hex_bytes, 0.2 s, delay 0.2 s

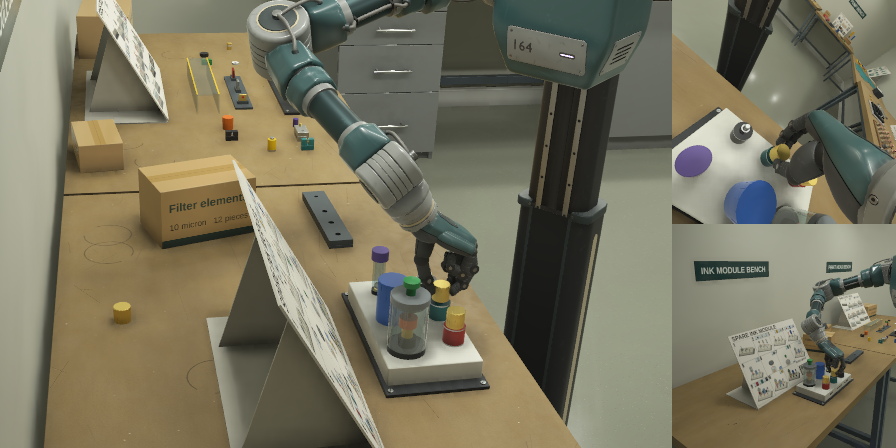R 189 713 1303, 0 100 0, 94 0 33, 18, tips 14 31 124, 23 63 125, 7 64 125, -10 43 56, -22 42 51. Base. Camera 803, 2 43 90, 100 -5 0

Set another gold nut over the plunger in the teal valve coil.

80B7FE8067F9818C1EF517D674083E80C86D81F808859820800800800800800800800800800
